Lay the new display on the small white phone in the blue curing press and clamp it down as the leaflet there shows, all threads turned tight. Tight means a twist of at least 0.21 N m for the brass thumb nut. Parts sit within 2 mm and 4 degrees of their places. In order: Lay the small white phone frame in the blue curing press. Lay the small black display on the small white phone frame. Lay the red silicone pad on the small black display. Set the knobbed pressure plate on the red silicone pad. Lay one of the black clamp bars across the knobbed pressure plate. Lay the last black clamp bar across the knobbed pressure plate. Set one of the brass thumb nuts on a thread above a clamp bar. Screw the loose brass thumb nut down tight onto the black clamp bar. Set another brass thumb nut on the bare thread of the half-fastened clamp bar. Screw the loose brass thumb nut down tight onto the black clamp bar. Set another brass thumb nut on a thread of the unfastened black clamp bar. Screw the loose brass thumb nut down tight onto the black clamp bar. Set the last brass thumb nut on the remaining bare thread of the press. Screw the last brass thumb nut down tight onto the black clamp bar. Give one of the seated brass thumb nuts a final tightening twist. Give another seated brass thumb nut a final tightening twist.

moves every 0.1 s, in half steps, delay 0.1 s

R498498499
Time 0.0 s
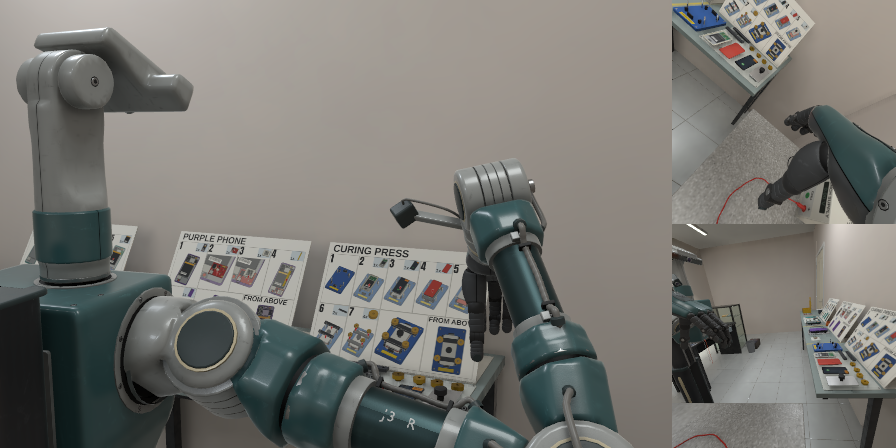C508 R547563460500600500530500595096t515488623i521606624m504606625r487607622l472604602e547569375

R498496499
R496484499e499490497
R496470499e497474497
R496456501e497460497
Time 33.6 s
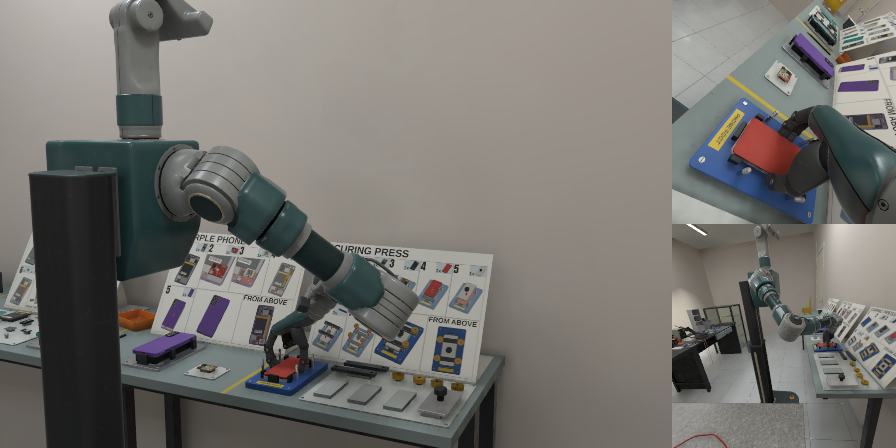C508 R473629617500600500409500542053t515512625i524580625m506580625r490543556l478541551e519572532

Rt500507500i500497500m500497500
Rt500499500i500499500m500499500
Ri500501500m500501500
Rt500499500i500502500m500502500
Rt500499500i500503500m500503500
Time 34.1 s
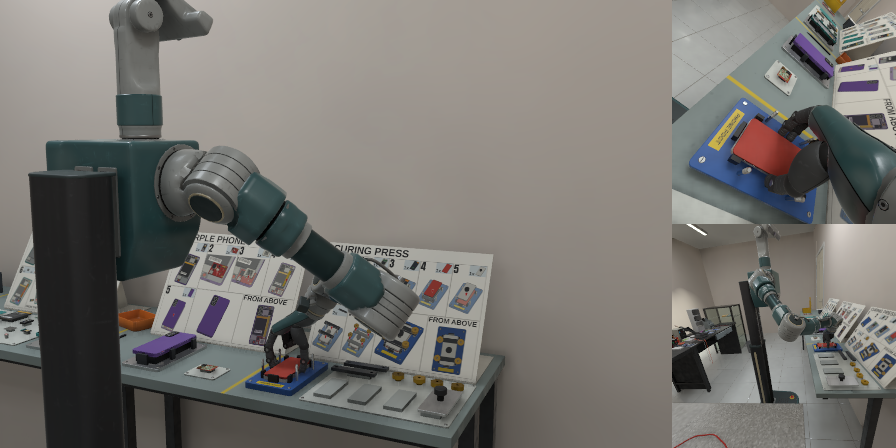C508 R474629617500600500409500542057t515510625i524582625m506582626r490543556l478541551e519572532

Rt500498500i500503500m500503500
Rt500498500i500503500m500503500r500499501l500500501
R496500499t500499500r500498504l500499503
R496494499
R496484499r500499506l501498505
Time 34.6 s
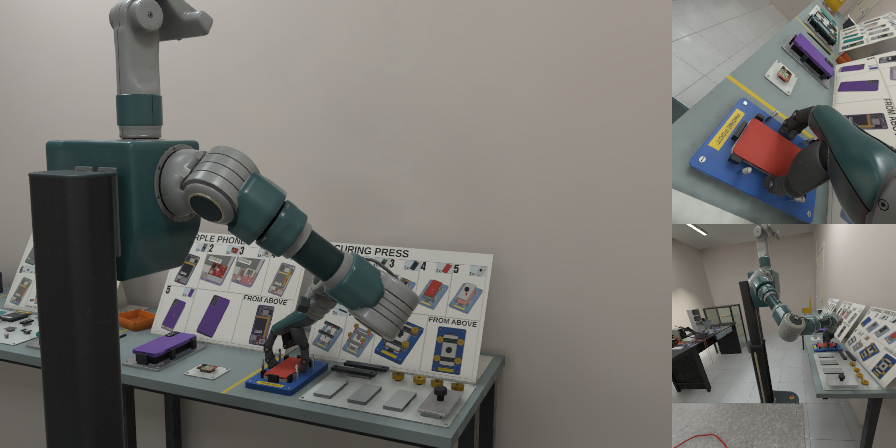C508 R473629617500600500409500543062t515508625i524585625m507585626r490541558l478541553e520572532

R501466498l501500503
R508448494r500500502l500500503e521474494
R529446482r500500502l500500502
R560462465r500500502
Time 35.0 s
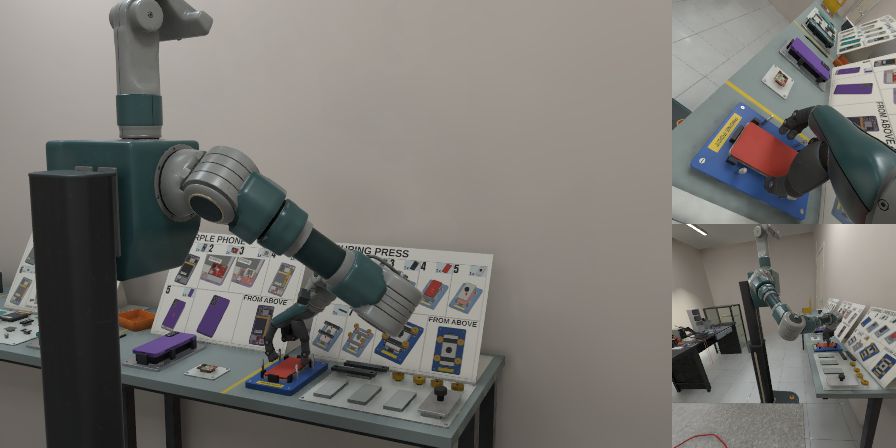C508 R475622616500600500409500543063t515508625i524585625m507585626r490541563l478540557e523568531

R583482451l501500502
R595494447r500500502
R595500447
R595502447r500499501l500499501
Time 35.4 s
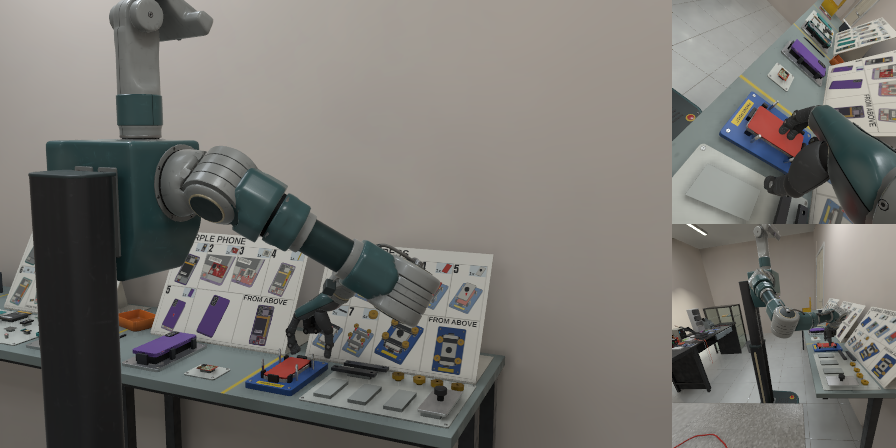C508 R492618607500600500410500543063t515508625i524585625m507585626r490541565l479540559e528562518

R595500447
R595500447
R596500445
R596500445
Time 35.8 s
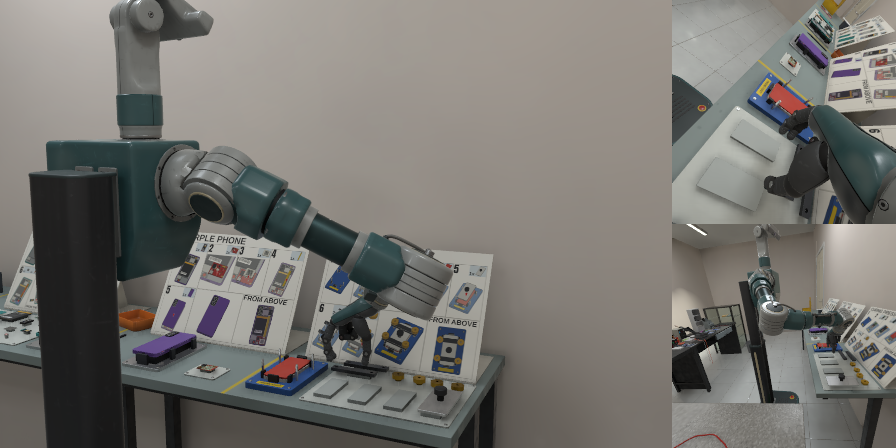C508 R512618596500600501409500542063t515508625i524585625m507585626r490540566l478539560e531556508

R596500445e507470471
R595500447e507472477
R597498447
R595500447498502499500
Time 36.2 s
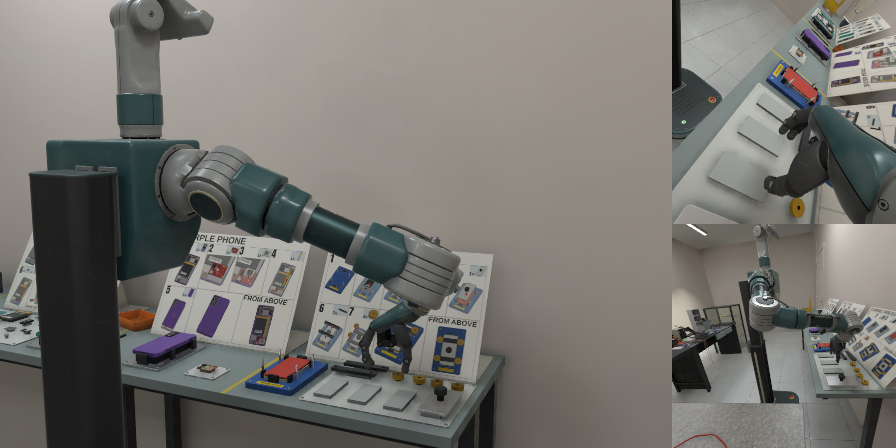C508 R532618585500600501409499542063t515508625i524585625m507585626r490540566l478539560e532550503

R587500450
R575504455
R555506467
R531512481
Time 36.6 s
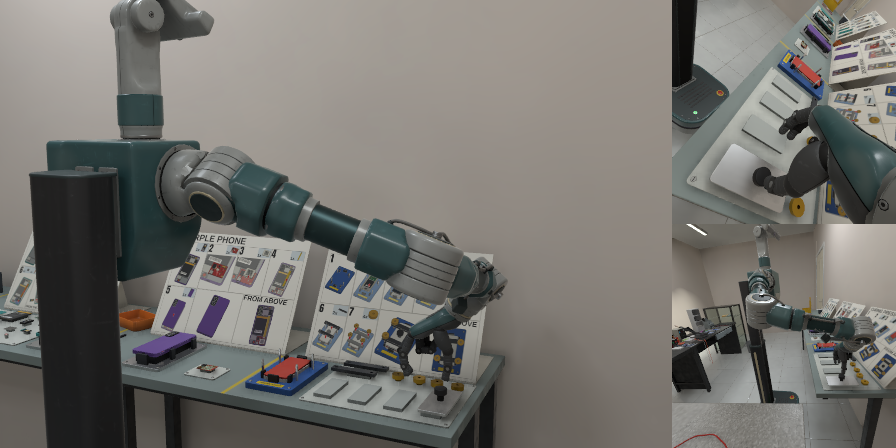C508 R550619575499600500410499543063t515508625i524585625m507585626r490540566l478539560e532549502

R511512493
hold
hold
hold
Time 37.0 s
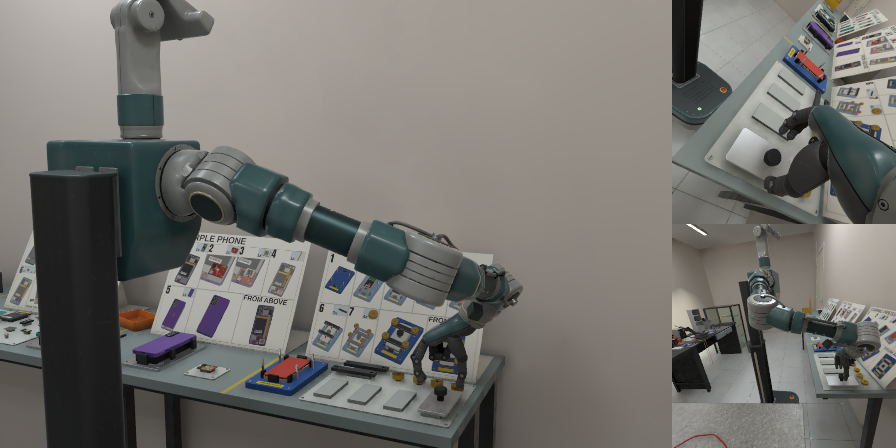C508 R553621574500600500410500543063t515508625i524585625m507585626r490540566l478539560e532550503

hold
R498504499t500504500i500495500m500494500
R499510502t500510500i500489500m500489500
R499516504t500511500i500488500m500488500
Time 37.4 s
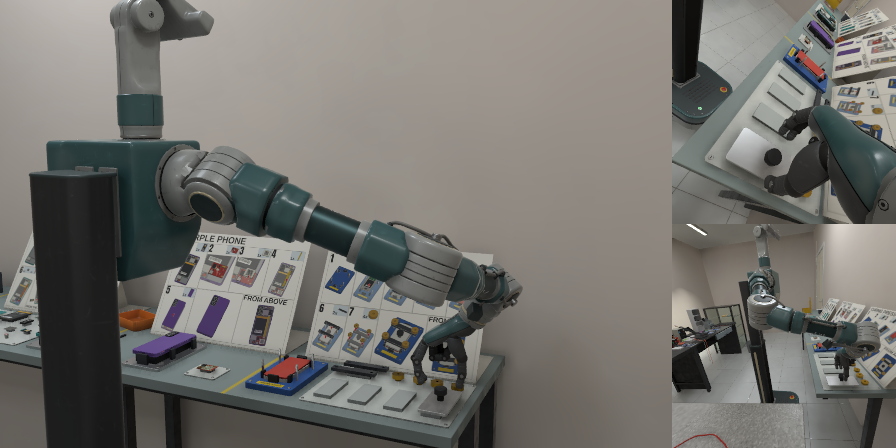C508 R553622574500600500410500543053t515512625i524580626m507580626r490540566l478539560e532551504

R497518503501498498500t500509500i500495500m500494500
R498516499t500503500i500497500m500497500
R496514499t500499500
Rt500504499i499495499m500496499r500500499l501500499
